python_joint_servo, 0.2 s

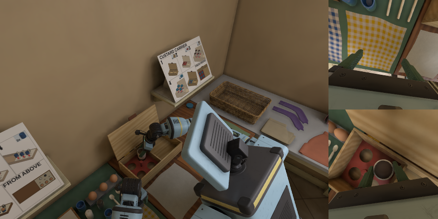R joints 121 4 -85 62 -100 66 -166, 668 65 96, 33 33 -89, 71 -71 0, 52. L joints 96 67 -42 125 96 -115 55, 402 342 149, 0 0 -100, 0 -100 0, 110. Torso joints 336. Base. Camera 15 581 1141, 51 -57 -65, -75 -67 0
right.servo_j([2.104, 0.073, -1.488, 1.084, -1.744, 1.160, -2.898])
right.gripper.move(0.052)
left.servo_j([1.670, 1.176, -0.728, 2.183, 1.671, -2.009, 0.956])
left.gripper.move(0.110)
torso.move(0.336)
base.move(0.000, 0.000, 0.000)

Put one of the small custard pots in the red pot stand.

right.servo_j([2.101, 0.077, -1.490, 1.094, -1.749, 1.158, -2.891])
right.gripper.move(0.047)
